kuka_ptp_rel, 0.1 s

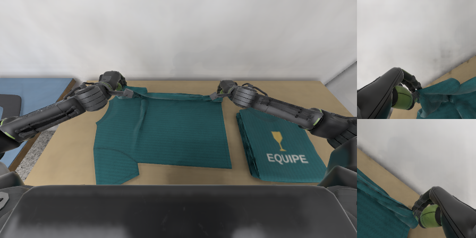R joints 61 56 -78 115 19 -61 73, 544 -219 78, 31 0 -95, 95 1 31, 0, tips 15 50 120, 19 59 126, 3 57 126, -12 51 122, -28 53 109. L joints 53 65 -64 126 12 -66 75, 526 264 151, 47 4 -88, -88 -7 -47, 0, tips 13 -49 121, 24 -54 125, 4 -57 126, -12 -50 122, -27 -53 110. Torso joints 392. Base. Head 0 57. Camera 92 0 547, 54 0 -84, 0 -100 0

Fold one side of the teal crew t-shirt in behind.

R: PTP_REL {A1 -0.62, A2 0.35, A3 -0.09, A4 0.49, A5 -1.10, A6 0.33, A7 0.50}
L: PTP_REL {A1 -1.39, A2 0.82, A3 -0.21, A4 1.58, A5 -1.41, A6 -0.67, A7 1.31}
